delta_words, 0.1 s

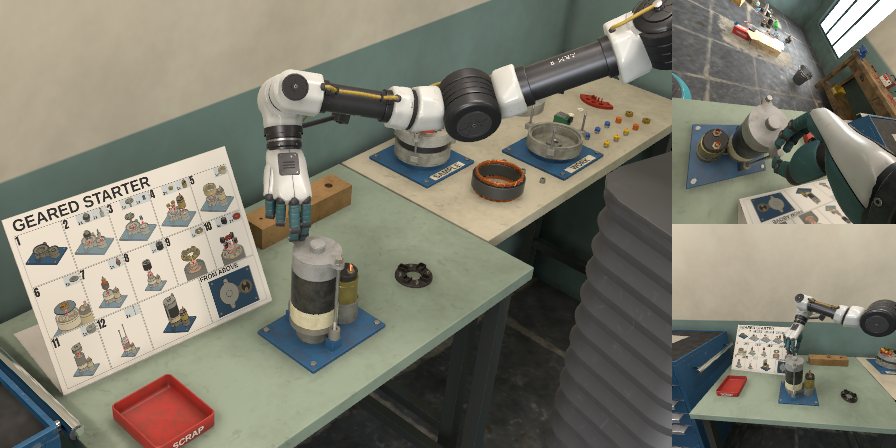R -23 902 1329, 0 100 0, 18 0 -98, 15, tips 15 32 124, 23 62 125, 6 62 125, -10 40 66, -21 39 60. Base. Camera 1107, 3 56 83, 100 -5 0

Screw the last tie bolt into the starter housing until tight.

R up 1 close 5t500504500i500495500m500496500r500500499l500500500 B500500500
